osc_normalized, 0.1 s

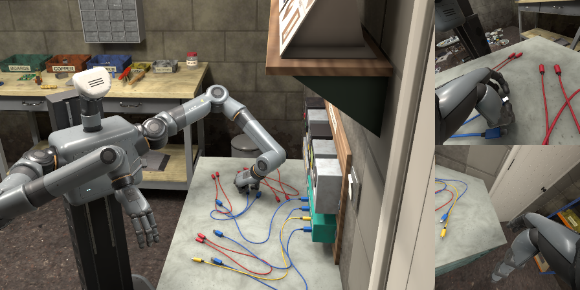R 503 -49 201, 0 0 -100, 100 0 0, 96, tips 17 -13 122, 29 106 123, 6 107 125, -18 107 121. L 274 523 6, -21 35 -91, 72 68 10, 11, tips 17 -27 107, 26 -64 109, 6 -44 71, -13 -41 63. Base. Camera 1508 -472 1002, -74 51 -45, 58 82 -3

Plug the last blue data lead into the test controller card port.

[0.000, 0.000, 0.000, 0.000, 0.000, 0.000, -1.00, 0.000, 0.000, 0.000, 0.000, 0.000, 0.000, 0.000, 0.000, 0.000, 0.000, 0.000, 0.000, 0.000, 0.000, 0.006, 0.000, 0.000, 0.000, 0.81, 0.000, 0.000, 0.000, 0.000, 0.000, 0.000, 0.000, 0.000, 0.000, 0.000, 0.000, 0.000, 0.000, 0.000, 0.000]
